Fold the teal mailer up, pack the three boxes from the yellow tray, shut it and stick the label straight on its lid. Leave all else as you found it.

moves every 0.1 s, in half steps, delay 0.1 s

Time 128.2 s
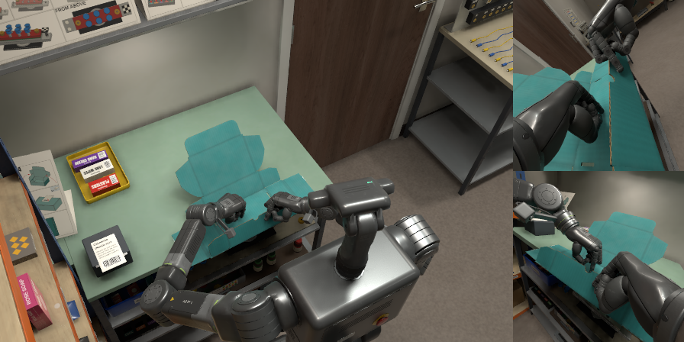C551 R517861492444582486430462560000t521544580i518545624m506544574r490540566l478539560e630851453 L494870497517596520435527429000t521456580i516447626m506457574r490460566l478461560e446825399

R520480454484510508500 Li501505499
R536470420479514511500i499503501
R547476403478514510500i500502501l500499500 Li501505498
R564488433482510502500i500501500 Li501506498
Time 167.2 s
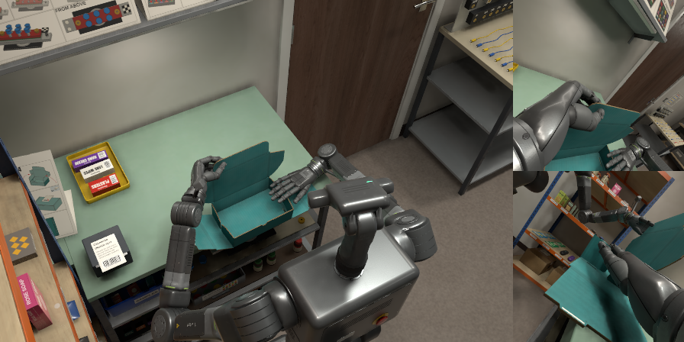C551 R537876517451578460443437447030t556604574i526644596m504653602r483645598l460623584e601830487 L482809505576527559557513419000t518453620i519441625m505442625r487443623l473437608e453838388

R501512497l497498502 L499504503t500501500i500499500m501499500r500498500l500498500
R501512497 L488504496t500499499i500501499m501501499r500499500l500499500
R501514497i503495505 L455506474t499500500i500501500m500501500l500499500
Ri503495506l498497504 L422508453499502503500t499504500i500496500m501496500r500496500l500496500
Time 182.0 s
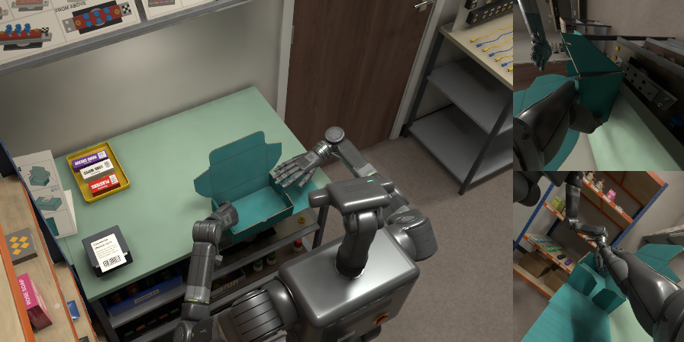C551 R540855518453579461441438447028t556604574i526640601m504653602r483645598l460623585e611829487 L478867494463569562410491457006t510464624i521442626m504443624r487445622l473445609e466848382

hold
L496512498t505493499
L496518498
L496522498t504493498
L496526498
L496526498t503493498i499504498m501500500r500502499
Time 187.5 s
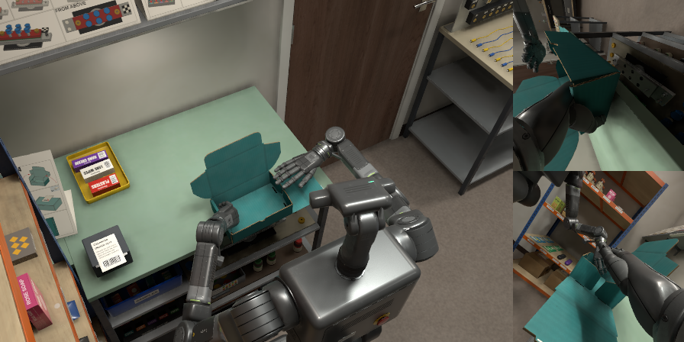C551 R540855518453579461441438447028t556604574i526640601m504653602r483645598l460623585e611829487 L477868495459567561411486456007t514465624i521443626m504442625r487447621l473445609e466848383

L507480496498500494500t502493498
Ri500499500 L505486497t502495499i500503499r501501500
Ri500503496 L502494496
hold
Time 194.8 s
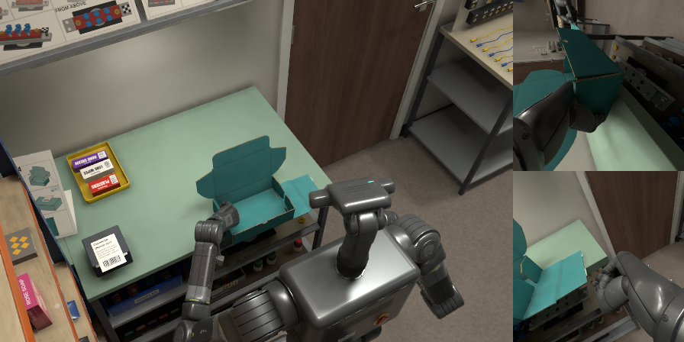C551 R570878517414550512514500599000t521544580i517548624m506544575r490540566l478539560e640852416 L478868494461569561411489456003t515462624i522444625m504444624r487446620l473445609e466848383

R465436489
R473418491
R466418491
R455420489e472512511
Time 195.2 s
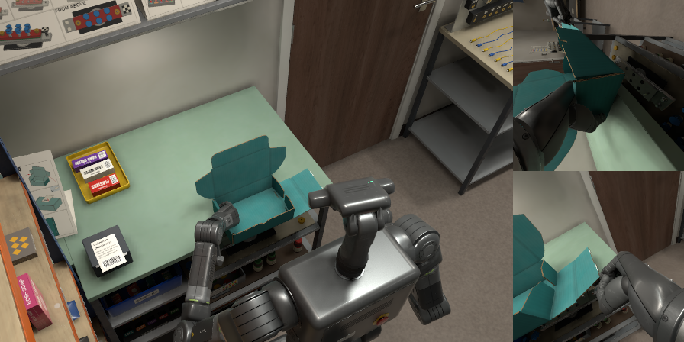C551 R564865515414550513515500599000t521544580i517548625m506544575r490540566l478539560e632855414 L478868494461569561411489456003t515462624i522443625m504444624r487446620l473445609e466848383

R452428488e479510518
R466454491e487506513
R484478498e492504505 Li498524488m500505499
Re498500501
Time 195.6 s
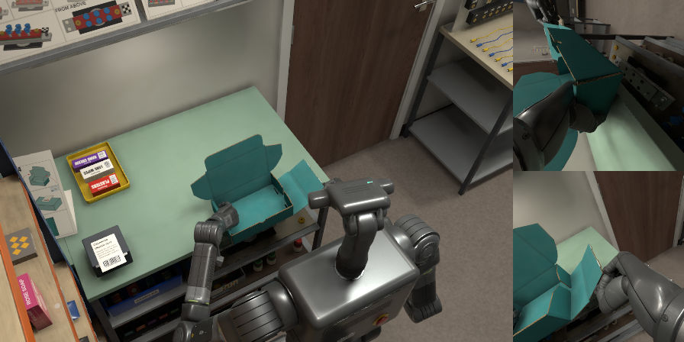C551 R558855513414550513515500599000t521544580i517548625m506544575r490540566l478539560e629857416 L478868494461569562411490456003t515462624i521443625m504445623r487448619l473445609e466848382

hold
hold
R475480495e499502513
R450458485e495504525
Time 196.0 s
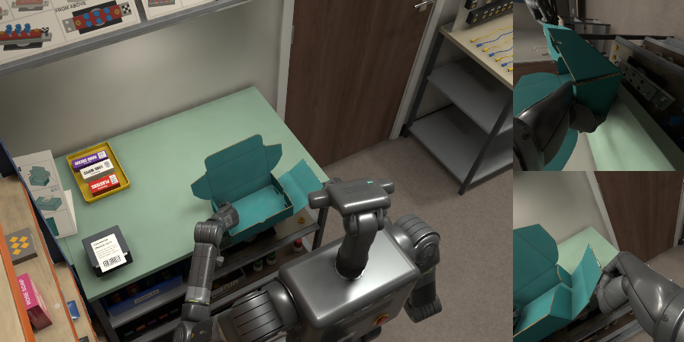C551 R557854513414550513515500599000t521544580i517548625m506544575r490540566l478539560e629857417 L478868494461569562411490456003t515462624i521443625m504445624r488448619l473445609e466848382

R430448476e486506533
R425458472e480506532
R428472473i500499500e482506531 L500512500
R443484477e485504521
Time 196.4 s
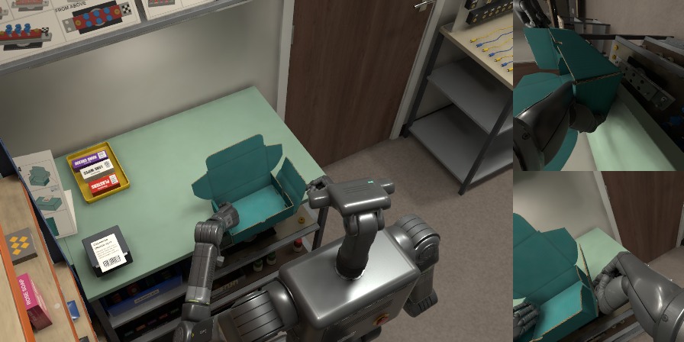C551 R544845507414550513515500599000t521544580i517547624m506544575r490540566l478539560e626858423 L478868494461569562411489456003t515462624i521443625m504445624r487448619l473445609e466848382

R504496495
R567508512
R609522511i500501500
R614530496500498500500
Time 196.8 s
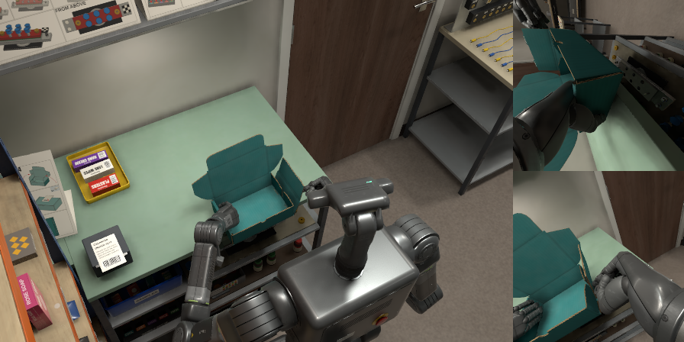C551 R552846507414550513515500599000t521544580i517546624m506544575r490540566l478539560e637854422 L478868494461569562411489456003t515462624i521444625m504445624r487448620l473445609e466848382

R599526477501496497500e605442445 Lr501504498
R577518467503492493500e591440456
R549504483505482485500i500502501e583440506
R523496507505474478500e579438563 L499514498
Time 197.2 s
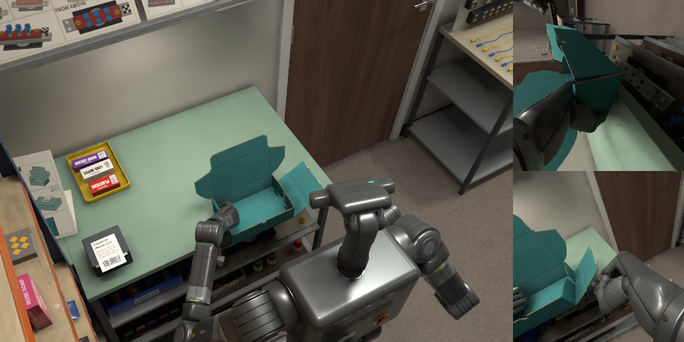C551 R568850502416554509509498600000t521544580i518545624m506544575r490540566l478539560e656843415 L478868494461569561411489455003t515462624i521443625m504445624r488447620l473445609e466848383

R509488525507470474500e571436599
R507488529506468472500e564430604
R507488526506468472500e555422600
R507486526506468472500e545416597
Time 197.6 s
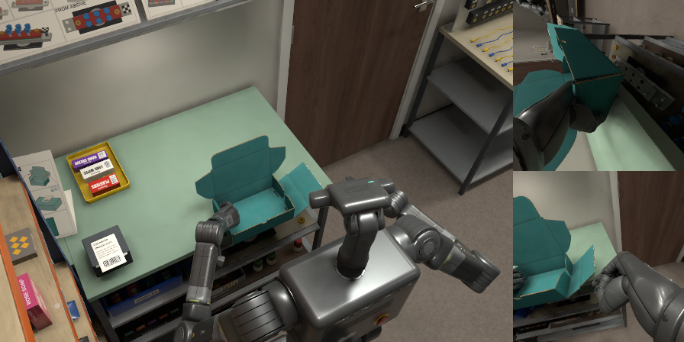C551 R570849506426567495487494599000t521544580i518547624m506544575r490540566l478539560e669830434 L478868494460569561411489455003t515462624i521444625m504445624r488447620l473445609e466848382

R506486525508468471500
R506486525508468471500
R503486524509468473500
R503488524507468474500
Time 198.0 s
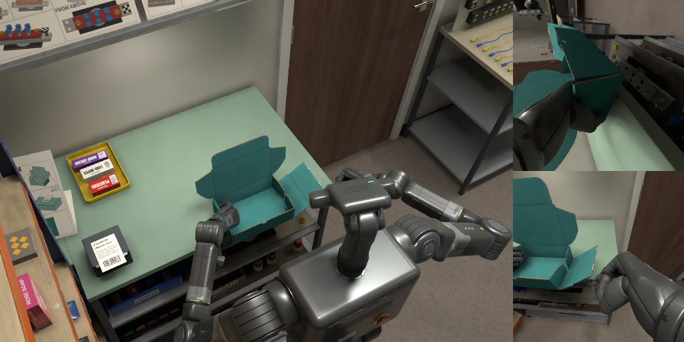C551 R573847510442580484466494594000t521544580i518547624m506544575r490540566l478539560e674813451 L478868494460569561411489455003t515462624i521444625m504445624r488447620l473445609e466848382

R503488524507468474500
R506488525506468472500
R506486525508468471500 Lm501506497
R505486523509468473500
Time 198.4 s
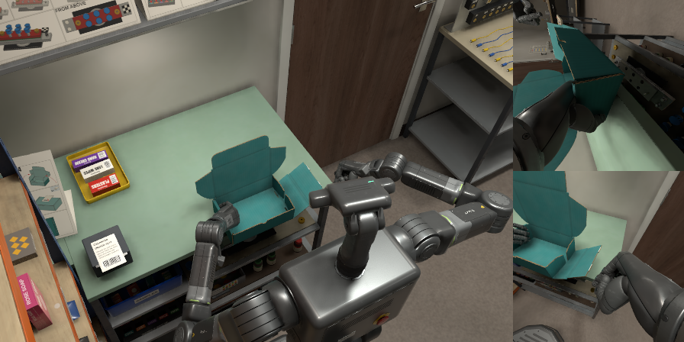C551 R575845514462590478446498584000t521544580i518547624m506544575r490540566l478539560e673801463 L478868494460569561411489455003t515462624i521444625m504445624r488447620l473445609e466848382

R504488521508468476500
R502492522510468482500
R501494521515468493500
R500498519519466504500
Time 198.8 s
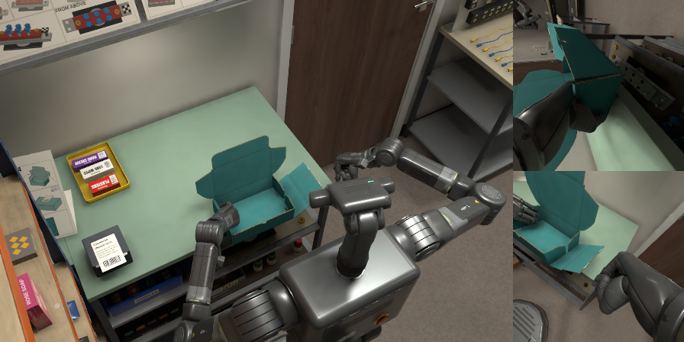C551 R577844518478595478429499570000t521544580i518547624m506544575r490540566l478539560e669804468 L478868494461569561411489455003t515462624i521444625m505444624r488447620l473445609e466848382

R499498517522466512500
R497500518523466514500
R497500518523466514500
R499500520523466514500
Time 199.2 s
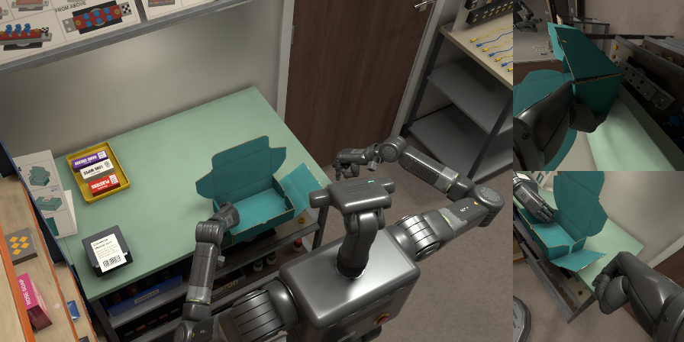C551 R577844522474596487416484551000t521544580i518547624m506544575r490540566l478539560e669806467 L478868494461569561411489455003t515462624i521444625m505444624r488447620l473445609e466848382

R499498520523466514500
R499498520523466514500
R499500517522466512500
R500500519522466512500
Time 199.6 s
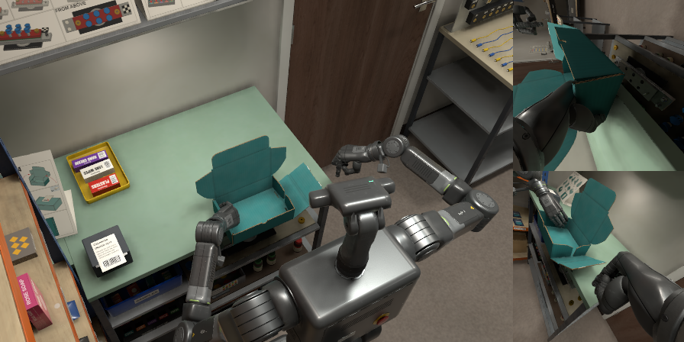C551 R577844526468595495409470528000t521544580i518547624m506544575r490540566l478539560e666813467 L478868494461569561411489455003t515462624i521444625m505444624r488447620l473445609e466848382

R499500520522466512500
R499500520521466515500
R499500520521466515500
R500500519523466514500
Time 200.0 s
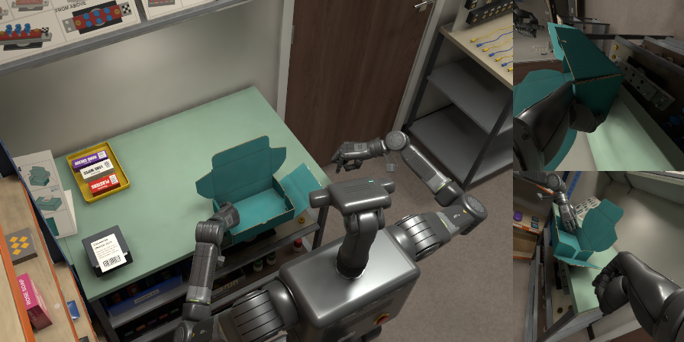C551 R577844530459591500409459502000t521544580i518547624m506544575r490540566l478539560e660820469 L478868494461569561411489455003t515462624i521444625m505444624r488447620l473445609e466848382

R500500519522466512500
R499500517521468510500
R497500514514478507500 Lr501504498
hold
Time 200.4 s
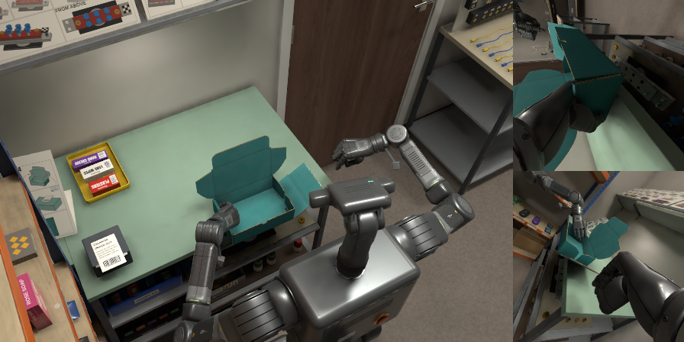C551 R577844533452588504414454478000t521544580i518547624m506544575r490540566l478539560e654823472 L478868494461569561411489455003t515462624i521444625m505444624r488446620l473445609e466848382

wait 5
R496500500
hold
hold
hold
Ri499501500
Rt500501508i499509503m500500504r500500501
Rt498492529i499527505m499502520r500498513l501498505
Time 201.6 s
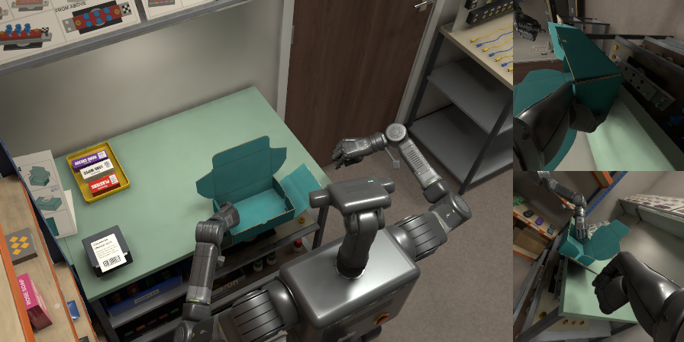C551 R577844533452588504414454477000t521544580i517547624m506543575r490540566l478539560e653823473 L478868494461569561411489455003t515462624i521444625m505444624r488446620l473445609e466848382

Rt496468543i500544503m498522541r499507537l500501526
Rt495449535i502546499m498555545r497544554l497525546
Rt496453517i504531497m499554530r498562543l493559539
Rt498470501i502522495m500538510r499554519l494561519
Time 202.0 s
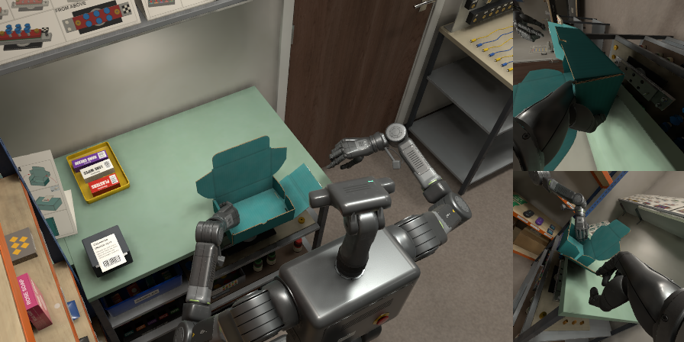C551 R577844533452588504414454477060t516508625i518590628m504576623r489560615l476547598e653823473 L478868494461569561411489455003t515462624i521444625m505444624r488446620l473445609e466848382

Ri503512497m500519500r500525501l497543497
Rt500495499r500513498l500516495
Rl501506497 Lt506461478r500504499
R498500504500498500500t500502501i500497501m500497500r500500499l501502499
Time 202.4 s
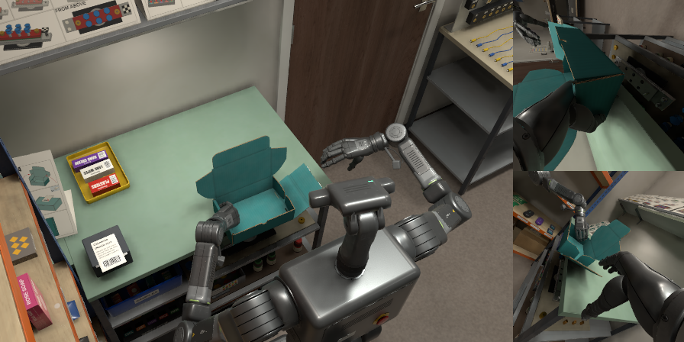C551 R577844533452588504414454477096t515488623i521605624m504606625r488603622l472602603e653823473 L478868494461569561411489455003t515462624i521444625m505444624r488446620l473445609e466848382

R495510515508490505500t500508501i500490501m500490500r500490499l500496502
R488520526514480507500t500511501i500485501m500488500l500493504
R487528535519472511500t500513501i500488500m500488500r500489500
R486528537519470511500i500490500m500488500r500489500l500494503
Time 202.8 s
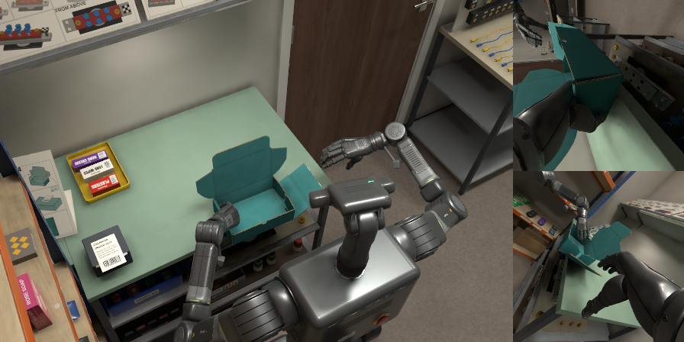C551 R576846536449586505418453467084t515495624i521593626m504596625r488595621l472598606e646825477 L478868494461568561411489455003t515462624i521444625m505444624r487446620l473445609e466848382

R486528537519470511500i500495500m500494500r500495500l500492503
R483528532519472511500t500503498i500495500m500495500r500495500l500491503
R479530516514482507500t500500499i500501500m500499500l501496501
R475534497t500509501i500494500m500495500l500497500
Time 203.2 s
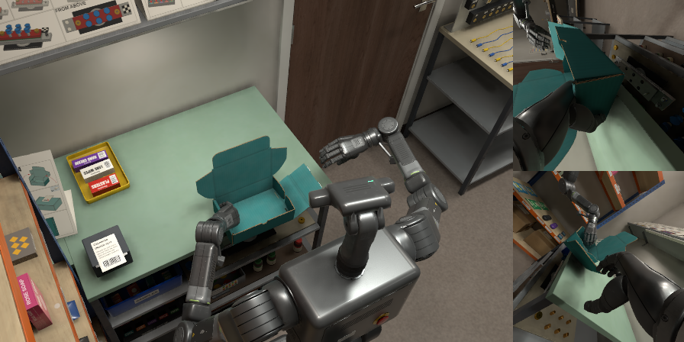C551 R573852543441581504430452447067t515504625i521586626m504587625r488587622l472589609e635824484 L478868494461568561411489455003t515462624i521444625m505444624r487446620l473445609e466848382

R474536488t500501500i500499500m500498500l500499500
R472532487t500504500
R472532487t501517498i500493499m500495499
R471526485501500502500t500499500i500501500m500501500
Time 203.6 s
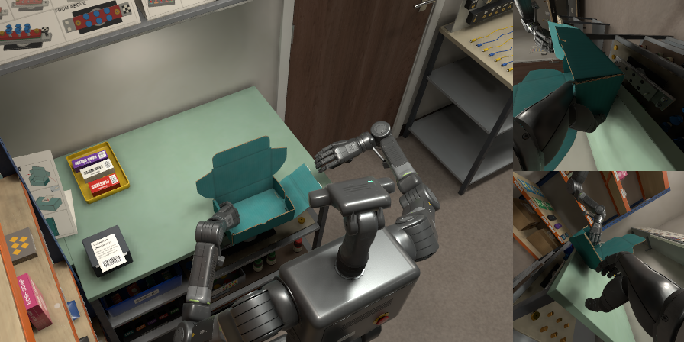C551 R569858541441580505431453445061t515508625i521584626m504584625r488585622l472587609e632828483 L478868494461568561411489455003t515462624i521444625m505444624r487446620l473445609e466848382

R462500482510498508500t500498500m500501500
R453472478520498516500t499492500
R452458476528496522500
R458458479531496525500e511520476
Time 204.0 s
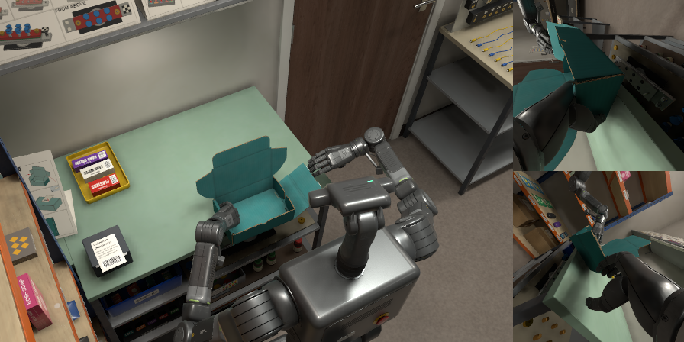C551 R561858538435576511435453440060t515510625i521584626m504584625r488585622l472587609e633832479 L478868494461568561411489455003t515462624i521444625m505444624r487446620l473445609e466848382

R458460479532494527500
R453460478532492527500
R442464473523492521500m500501500
R435466468514494515500
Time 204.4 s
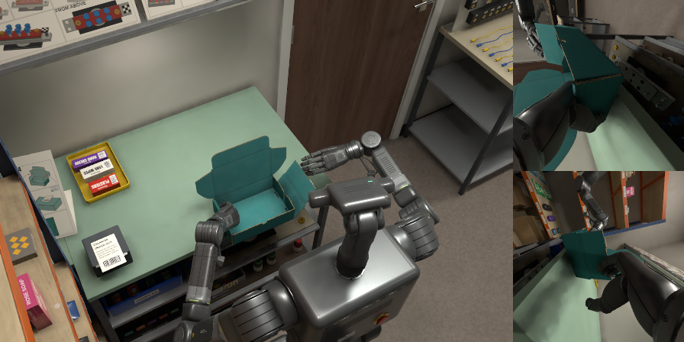C551 R552849534423560522446457428060t515509624i521585626m504584625r488585622l472587609e632836475 L478868494461568561411489455003t515462624i521444625m505444624r487446620l473445609e466848382

R428470465507498507500 Lr501505498
R426474462504502502500
R435482466503504498500
R443490467504506495500
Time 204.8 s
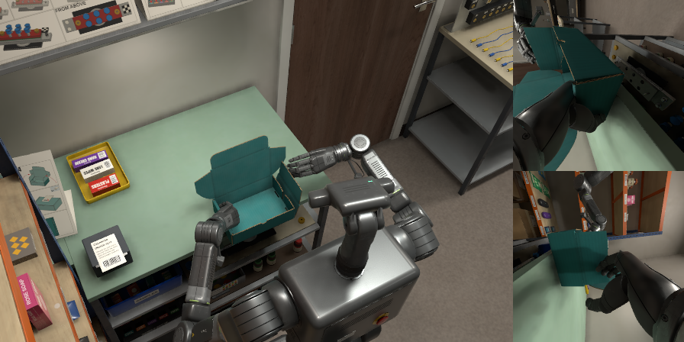C551 R539844528421556525448458425060t515509624i521585626m504584625r488585622l472587609e628839474 L478868494461568562411489456003t515462624i521444625m505444624r488447620l473445609e466848382

R453502471503510491500
R456510471506516487500e508504490
R460516471509520480500e515502490
R463522472510524479500t500501500i500501500r500499500l500499500
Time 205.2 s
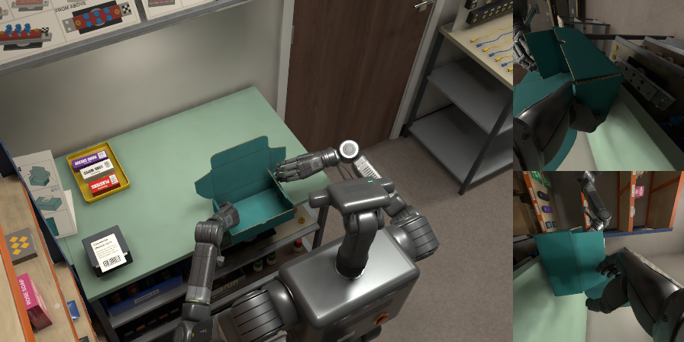C551 R530845523427560533439465429059t515509624i521582625m504585625r488585622l472587609e629840472 L478868494461569562411489456003t515462624i521444625m505444624r488446620l473445609e466848382

R468530473512526478500i500502500m500499500
R472534475512526478500t500503500i500501500m500497500r500497500l500497500
R480536480511524481500t500504500i500498500m500499500
R482536483508520483500t500511500i500494500m500497500r500494500l500495500
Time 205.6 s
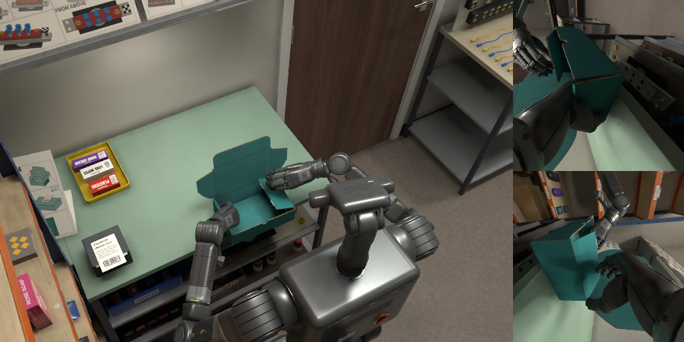C551 R525850518443567548424480438056t515511624i520581625m504583625r488583622l472585609e630841470 L478868494461568561411489455003t515462624i521444625m505444624r488446620l473445609e466848382

R490536488507516486500t501524496i500486498m500494499
R493534493507512488500t502528494i500484498m500491499r500494500l500495500
R498534494505510490500t504532491i500483496m500490498r500495500l500495500
R498536494503506491500
